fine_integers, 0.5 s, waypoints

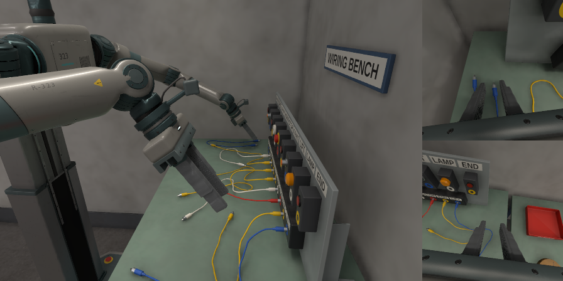R 622 -389 320, 57 1 -82, 1 -100 0, 34. L 719 574 62, 57 13 -81, 23 -97 0, 35. Base. Camera 667 -794 607, -13 91 -38, 99 12 -3
62211,-38859,32045,-29939,-191,-9380,3413,71900,57360,6179,-29032,-3355,-9481,3450,0,0,0

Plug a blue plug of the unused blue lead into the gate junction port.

62190,-38843,32058,-29938,-192,-9384,3413,71754,57029,1736,-29037,-3354,-9482,3450,15,-5,-2
